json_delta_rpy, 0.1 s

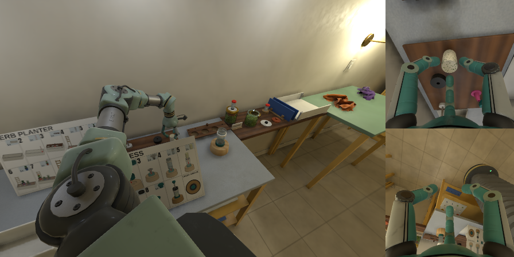R 546 -349 299, 0 0 -100, -88 48 0, 55, tips 0 -36 147, 31 18 147, -31 18 147. L 450 603 82, 0 0 -100, 0 -100 0, 44, tips 0 30 147, 26 -15 146, -26 -15 147. Base. Head 44 40. Camera 87 62 672, 54 54 -65, 70 -71 0

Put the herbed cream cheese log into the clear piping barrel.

{"left": {"position": {"x": 0.4, "y": 0.0, "z": -1.7}, "grip": 0.25, "thumb": {"thumb_x": 0.0, "thumb_y": -2.7, "thumb_z": 0.0}, "index": {"index_x": -1.8, "index_y": 1.1, "index_z": 0.0}, "middle": {"middle_x": 2.3, "middle_y": 1.2, "middle_z": 0.0}}}
